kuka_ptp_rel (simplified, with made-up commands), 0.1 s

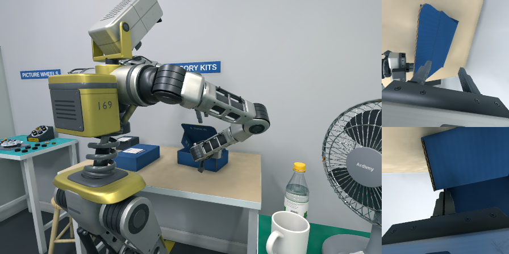R joints 64 42 -117 108 -31 -78 120, 502 -177 100, 98 -2 -22, 2 100 -1, 2. L joints 110 -5 -115 66 104 -66 -20, 536 -77 256, 31 -5 -95, 95 3 30, 66. Torso joints 429. Base. Camera -439 -567 415, 85 49 -19, 50 -87 -1

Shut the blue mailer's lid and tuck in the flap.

R: GRIP(0.0)
L: PTP_REL {A1 -0.53, A2 -1.39, A3 0.07, A4 -2.25, A5 0.61, A6 -1.06, A7 -2.01}
